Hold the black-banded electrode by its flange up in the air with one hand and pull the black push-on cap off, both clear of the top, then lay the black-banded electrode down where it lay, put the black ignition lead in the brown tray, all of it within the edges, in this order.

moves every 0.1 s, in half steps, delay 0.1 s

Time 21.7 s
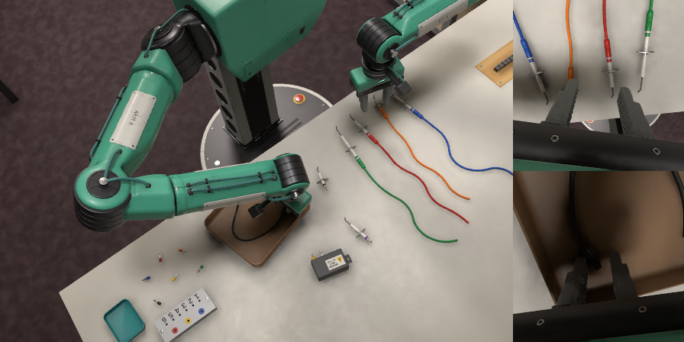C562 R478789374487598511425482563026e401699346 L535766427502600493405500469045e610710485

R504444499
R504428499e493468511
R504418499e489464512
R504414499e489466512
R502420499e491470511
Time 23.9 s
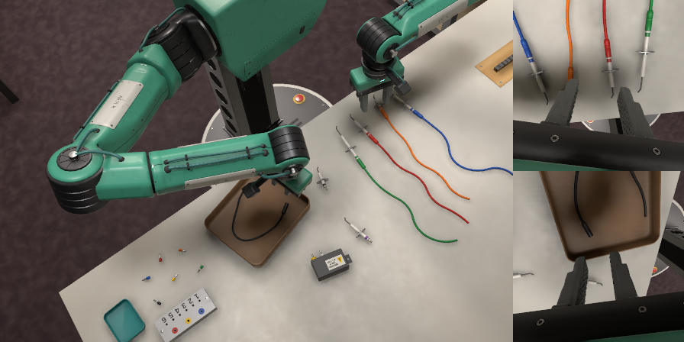C562 R479760373487598512425482563026e396687351 L535766427502600493405500469045e610710485

done
